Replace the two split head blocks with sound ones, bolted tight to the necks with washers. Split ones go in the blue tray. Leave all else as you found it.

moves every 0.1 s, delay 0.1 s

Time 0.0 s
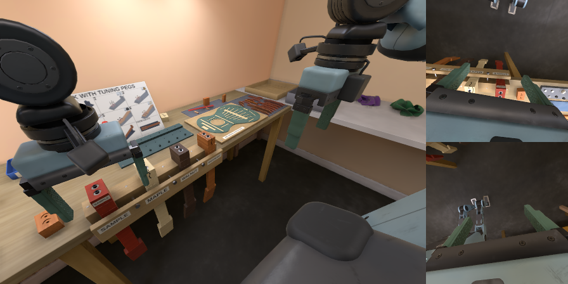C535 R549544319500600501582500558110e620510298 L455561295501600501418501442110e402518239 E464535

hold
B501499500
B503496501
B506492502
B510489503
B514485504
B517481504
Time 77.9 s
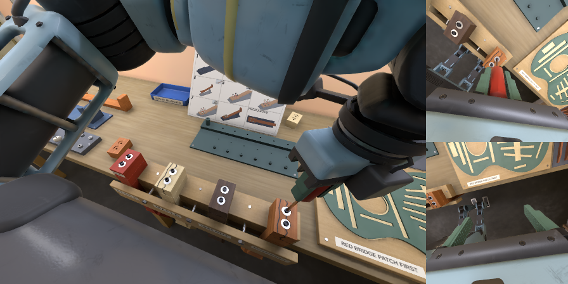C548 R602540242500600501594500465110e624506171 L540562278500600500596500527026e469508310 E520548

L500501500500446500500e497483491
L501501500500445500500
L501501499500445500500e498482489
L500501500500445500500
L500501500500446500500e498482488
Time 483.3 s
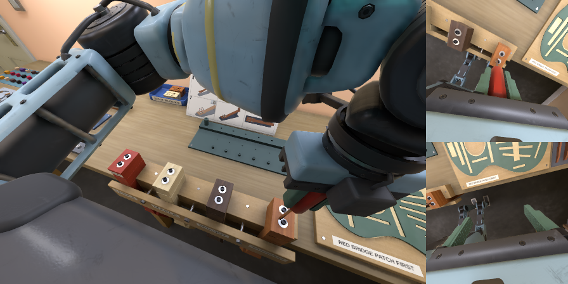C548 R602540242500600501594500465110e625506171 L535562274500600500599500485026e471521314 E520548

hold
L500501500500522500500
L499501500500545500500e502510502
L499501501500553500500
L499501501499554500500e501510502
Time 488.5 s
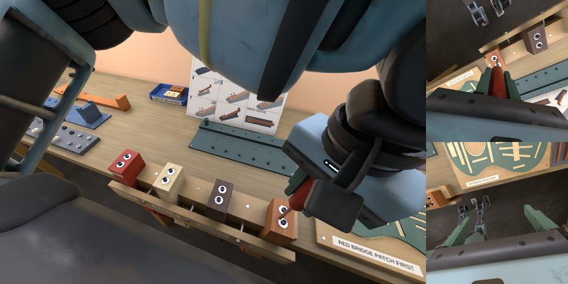C548 R602540242500600501594500465110e625506171 L536562274500600500460500591026e466502308 E520548

L500501499500550500500e504516507
L500501499499550500500
L500501499499550500500e504514505
L500501499500550500500
L500501499500550500500
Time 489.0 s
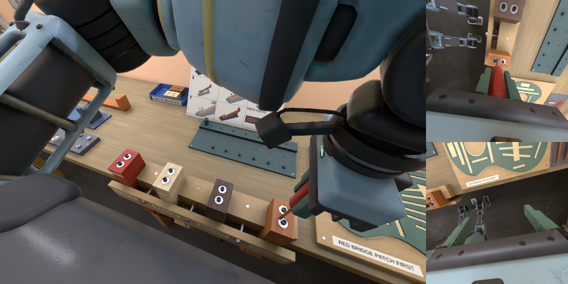C548 R602540242500600501594500465110e625506171 L536562274500600500549500587026e468511312 E520548

L500501499500549500500
L499501500499550500500e503514504
L499501500499550501500
L499501500500546501500
L499501500500529500500
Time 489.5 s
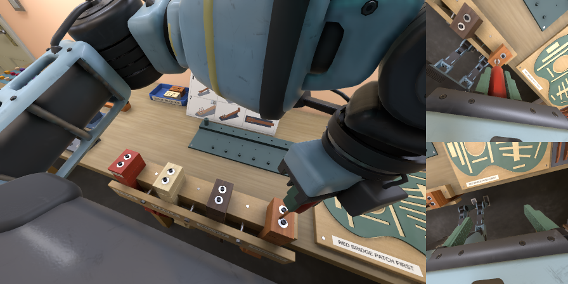C548 R602540242500600501594500465110e625506171 L535562274500600500599500512026e470519314 E520548

hold
L500501500
hold
L500500500
L500495500e500494498
L500490500e500491497
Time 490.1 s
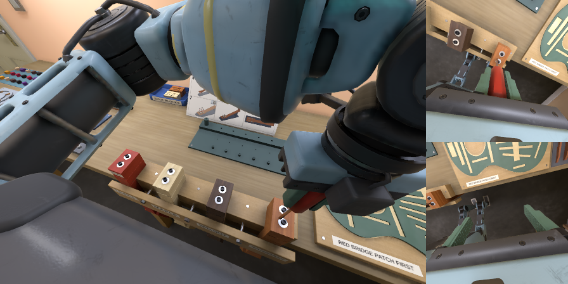C548 R602540242500600501594500465110e625506171 L535562274500600500599500486026e471521315 E520548

L500487499e498491498
L500487499500497500500
L500491500500479500500
L500496500500461500500
L500498501500452500500e495485496
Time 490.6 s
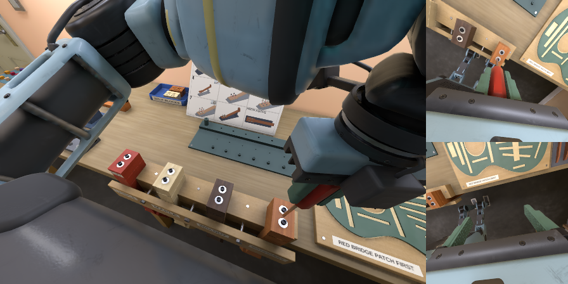C548 R602540242500600501594500465110e625506171 L535557273500600500600500499026e470516313 E520548

L500498500500451500500
L500498500501451500500
L500498500501451500500e495482494
L500498500500450500500
L499498501500453500500
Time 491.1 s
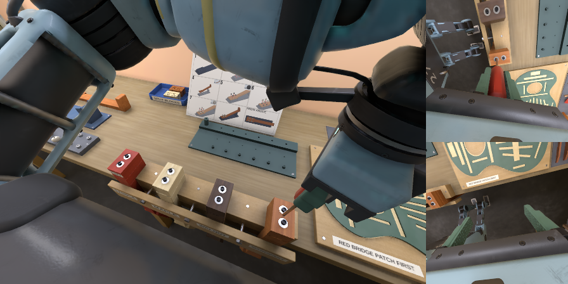C548 R602540242500600501594500465110e625506171 L535556274500600500562500578026e468508311 E520548

L497499506500468500500
L494499513500484499500e488495502
L489500526500489500500e480498506
L485500537500486500500
L482500544500483500500
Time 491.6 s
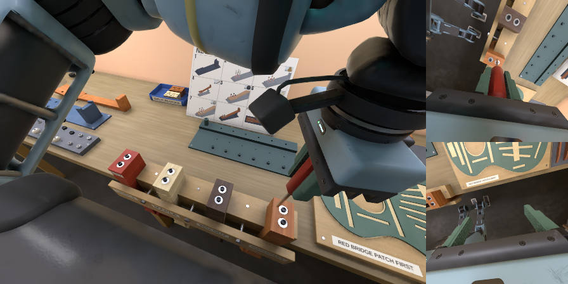C548 R602540242500600501594500465110e625506171 L532555280500600500513500599026e461504311 E520548

L480500546500482500500
L480500546500481500500
L481499545501481500500e474502505
L482499545501482501500e477501503
L481500545500482501500e479502503
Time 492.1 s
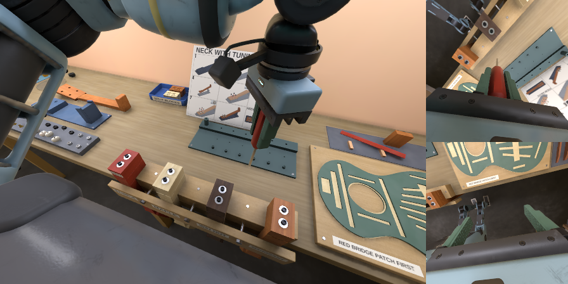C548 R602540242500600501594500465110e625506171 L522555304500600500479500598026e446507316 E520548

L481500545500482500500
L481500546501481500500
L481501546500481500500
L481500546500482500500
L481501545501482500500
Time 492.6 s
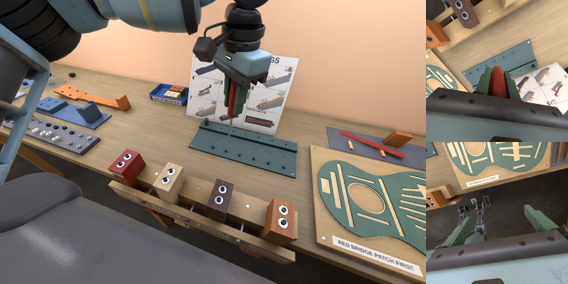C548 R602540242500600501594500465110e625506171 L512556329500600500447500585026e436510318 E520548

L482503544501482500500e495503501
L482508544500482500500
L483512542500482500500
L483519541501481500500
L484524539501481501500
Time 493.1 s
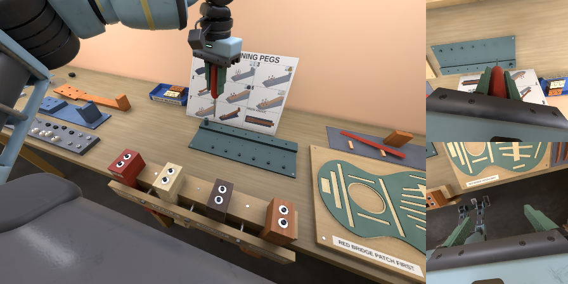C548 R602540242500600501594500465110e625506171 L502558354500600499421501562026e433513319 E520548

L485526536500482500500
L487525532500484500500
L491522521501490500500e503509503
L497517510501495500500
L500508502
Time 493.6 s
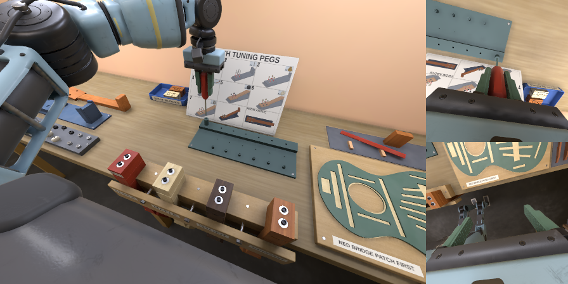C548 R602540242500600501594500465110e625506171 L495572371500600499407500536026e435521322 E520548

L500503500
hold
hold
L501504499501501500500
L502509499503501499500
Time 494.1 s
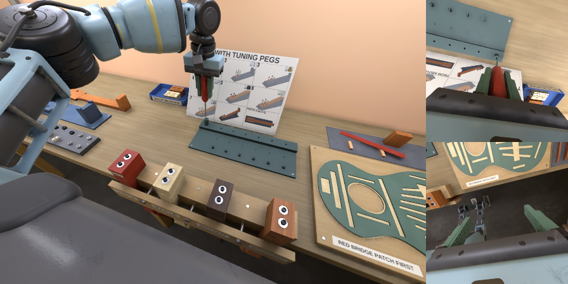C548 R602540242500600501594500465110e625506171 L495574372500600500406500535026e435522322 E520548

L501510500
L500508500
L500505500
hold
hold
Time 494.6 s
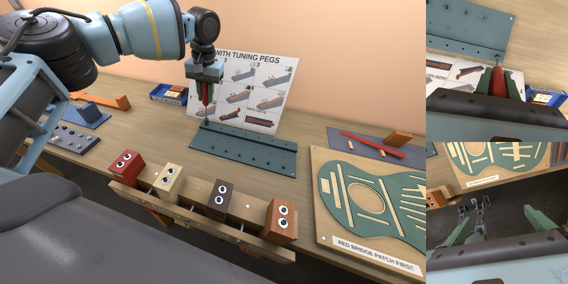C548 R602540242500600501594500465110e625506171 L495579372501600503406500535026e434524323 E520548

hold
L500505500
L500511500
L500517500
L500519500
L500517500
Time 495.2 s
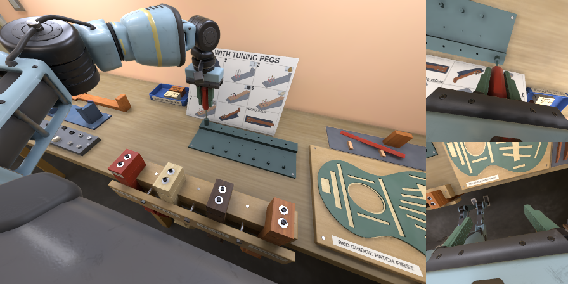C548 R602540242500600501594500465110e625506171 L495584372501600503406500535026e433526323 E520548

L500513500
L500507499
L500502499e501496500
L500500500e500497499
Le501499500
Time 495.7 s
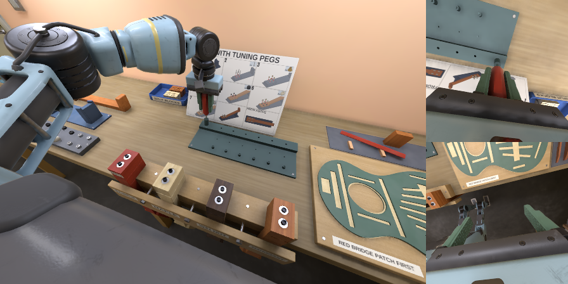C548 R602540242500600501594500465110e625506171 L495589372501600503406500535026e433528323 E520548

hold
L500500500500500500513
hold
hold
hold
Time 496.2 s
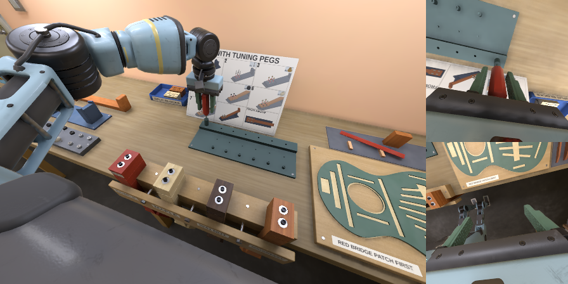C548 R602541242500600501594500465110e625506171 L495589372501600503406500535039e433529324 E520548

hold
hold
hold
hold
hold
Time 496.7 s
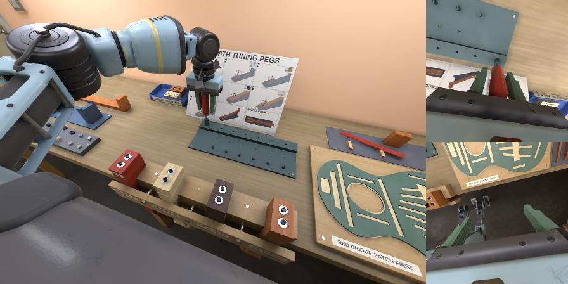C548 R602541242500600501594500465110e625506171 L495589372501600503406500535039e433529324 E520548

L500501500499500501500
L501503501
L501503501498500501500
L500502501
L500501500499500500500
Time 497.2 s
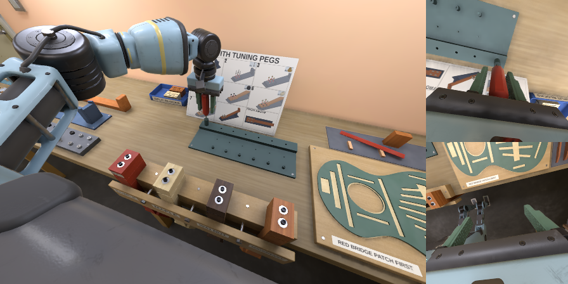C548 R602541242500600501594500465110e625506171 L495590373500600501406500535039e435529324 E520548

L500501500
hold
hold
hold
L500500500500500500461
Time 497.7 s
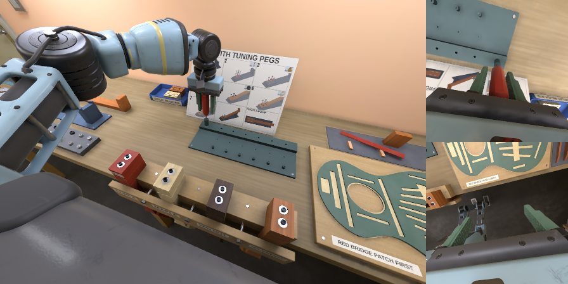C548 R602541242500600501594500465110e625506171 L495590373500600500406500535039e435530324 E520548

hold
hold
hold
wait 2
L500495500
L500488500
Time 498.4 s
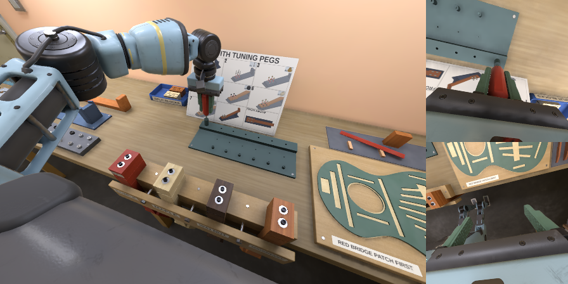C548 R602541242500600501594500465110e625506171 L495590373500600500406500535026e435530324 E520548

L500480500
L500475500
L500472500
L501472498
L504470490500496500500
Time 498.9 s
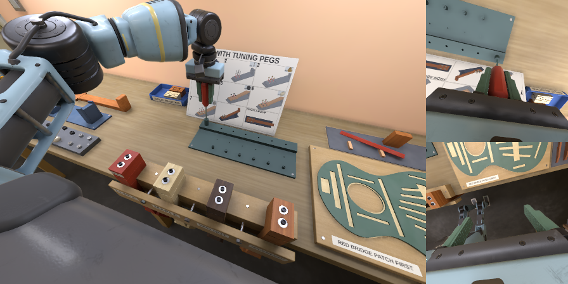C548 R602541242500600501594500465110e625506171 L495578372500600500406500535026e435525323 E520548

L509469479500492500500e497480494
L514468468500490500500e497477493
L516470461500488501500e497478492
L517475458500486501500e497480492
L519480455500485500500e500482493
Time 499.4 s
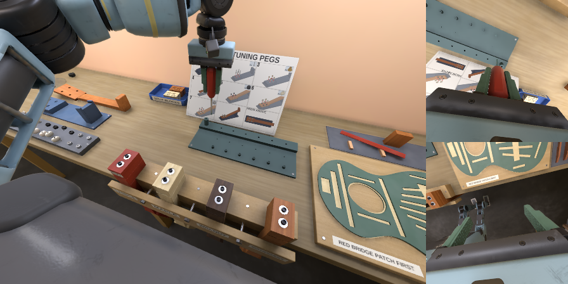C548 R602540242500600501594500465110e625506171 L501561357500600501402500518026e434515320 E520548

L520487454499486500500e501485493
L520492452500486500500e505486494
L520497451500486500500e507487494
L520499452500486500500e510488494
L521500452500486500500e513487493
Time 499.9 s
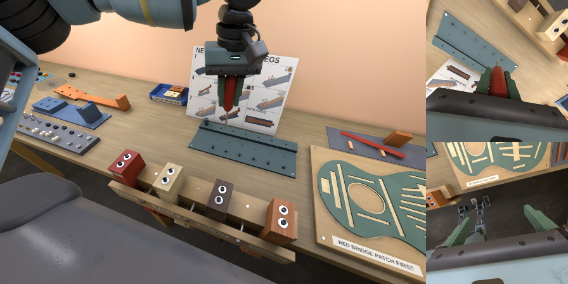C548 R602540242500600501594500465110e625506171 L512557331500600501400500492026e436506316 E520548

L521499452500486500500e515486492
L521500451500486500500e518486491
L520500452500486499500e520485489
L520499452499486499500e522485487
L521499451500486500500e525491490
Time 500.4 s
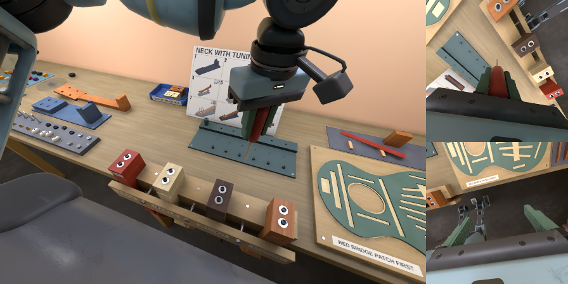C548 R602540242500600501594500465110e625506171 L523557305500600501406500466026e445498311 E520548

L521500452500486500500e528497492
L521500452500486500500
L519499454500487500500
L517500458500488499500
L512505471500491499500
